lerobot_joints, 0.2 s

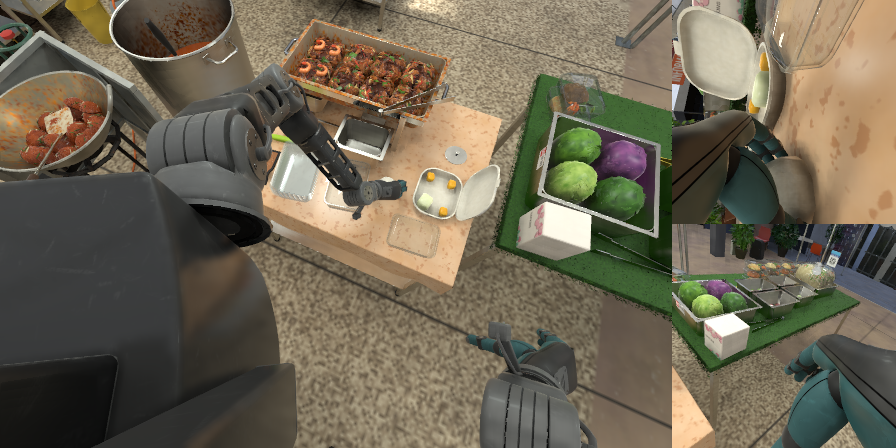R joints 51 27 -63 126 26 -95 84, 451 14 400, 4 28 -96, 100 -6 3, 96, tips 15 -12 123, 21 106 124, 4 106 125, -13 107 122. L joints 7 62 -64 87 149 47 -109, 394 516 20, 14 66 -74, -98 21 -1, 67, tips 15 -5 125, 21 -87 125, 4 -88 125, -13 -88 122. Torso joints 452. Base. Camera 165 56 890, 3 36 -93, 100 -9 0
{"right_j1.pos": 51.0, "right_j2.pos": 27.2, "right_j3.pos": -62.7, "right_j4.pos": 126.3, "right_j5.pos": 26.4, "right_j6.pos": -94.8, "right_j7.pos": 83.6, "right_grip.pos": 100, "right_thumb_x.pos": 14.9, "right_thumb_y.pos": -12.0, "right_thumb_z.pos": 123.1, "right_index_x.pos": 21.1, "right_index_y.pos": 105.6, "right_index_z.pos": 124.2, "right_middle_x.pos": 3.9, "right_middle_y.pos": 106.3, "right_middle_z.pos": 125.3, "right_ring_x.pos": -12.5, "right_ring_y.pos": 106.7, "right_ring_z.pos": 121.6, "left_j1.pos": 7.2, "left_j2.pos": 62.3, "left_j3.pos": -63.7, "left_j4.pos": 86.9, "left_j5.pos": 149.1, "left_j6.pos": 47.3, "left_j7.pos": -109.1, "left_grip.pos": 70, "left_thumb_x.pos": 15.4, "left_thumb_y.pos": -5.4, "left_thumb_z.pos": 124.6, "left_index_x.pos": 21.2, "left_index_y.pos": -87.0, "left_index_z.pos": 125.4, "left_middle_x.pos": 3.8, "left_middle_y.pos": -87.9, "left_middle_z.pos": 125.1, "left_ring_x.pos": -12.5, "left_ring_y.pos": -87.7, "left_ring_z.pos": 121.6, "t1.pos": 452.0, "forward.pos": 0.0, "left.pos": 0.0, "turn_left.pos": 0.0}

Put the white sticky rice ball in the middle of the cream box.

{"right_j1.pos": 51.0, "right_j2.pos": 27.2, "right_j3.pos": -62.7, "right_j4.pos": 126.3, "right_j5.pos": 26.4, "right_j6.pos": -94.8, "right_j7.pos": 83.6, "right_grip.pos": 100, "right_thumb_x.pos": 14.9, "right_thumb_y.pos": -12.0, "right_thumb_z.pos": 123.1, "right_index_x.pos": 21.1, "right_index_y.pos": 105.6, "right_index_z.pos": 124.3, "right_middle_x.pos": 3.9, "right_middle_y.pos": 106.3, "right_middle_z.pos": 125.3, "right_ring_x.pos": -12.6, "right_ring_y.pos": 106.7, "right_ring_z.pos": 121.6, "left_j1.pos": 7.2, "left_j2.pos": 62.3, "left_j3.pos": -63.7, "left_j4.pos": 86.9, "left_j5.pos": 149.1, "left_j6.pos": 47.3, "left_j7.pos": -109.1, "left_grip.pos": 53, "left_thumb_x.pos": 15.3, "left_thumb_y.pos": -11.7, "left_thumb_z.pos": 124.7, "left_index_x.pos": 21.2, "left_index_y.pos": -80.7, "left_index_z.pos": 125.4, "left_middle_x.pos": 3.8, "left_middle_y.pos": -88.8, "left_middle_z.pos": 125.1, "left_ring_x.pos": -12.5, "left_ring_y.pos": -79.4, "left_ring_z.pos": 121.6, "t1.pos": 452.1, "forward.pos": 0.0, "left.pos": 0.2, "turn_left.pos": 0.0}
